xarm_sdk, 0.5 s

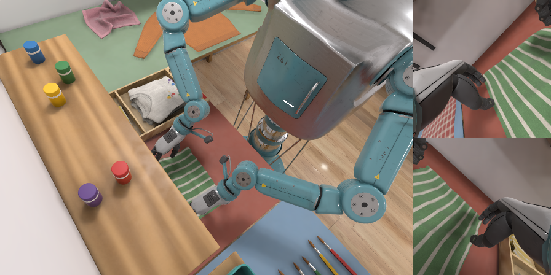R 516 -99 54, 11 -1 -99, 99 -8 11, 44, tips 15 17 124, 21 76 125, 4 76 125. L 532 117 52, 11 -2 -99, -99 9 -11, 47, tips 15 -16 125, 21 -78 125, 4 -78 125. Base. Camera 715 248 866, -39 -35 -85, -79 61 11
right.set_servo_cartesian([515.8, -99.0, 53.6, 173.6, -0.1, 85.5])
right.set_gripper_position(386)
right.move_thumb(15.2, 17.4, 124.3)
right.move_index(21.0, 76.3, 125.2)
right.move_middle(4.3, 75.7, 125.0)
left.set_servo_cartesian([531.7, 116.6, 51.9, -173.6, -0.4, -95.1])
left.set_gripper_position(419)
left.move_thumb(15.1, -15.8, 124.6)
left.move_index(21.1, -78.1, 125.4)
left.move_middle(4.2, -78.3, 125.1)
base.move(0.0, 0.0, 0.0)

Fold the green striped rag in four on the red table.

right.set_servo_cartesian([511.2, -100.8, 28.1, 179.7, -0.1, 85.9])
right.set_gripper_position(391)
right.move_thumb(15.4, 17.1, 124.3)
right.move_index(20.9, 76.7, 125.7)
left.set_servo_cartesian([521.9, 117.2, 26.3, -179.6, -0.2, -95.1])
left.set_gripper_position(423)
left.move_thumb(14.9, -15.5, 124.6)
left.move_index(21.1, -78.2, 125.4)
left.move_middle(4.1, -78.0, 125.1)
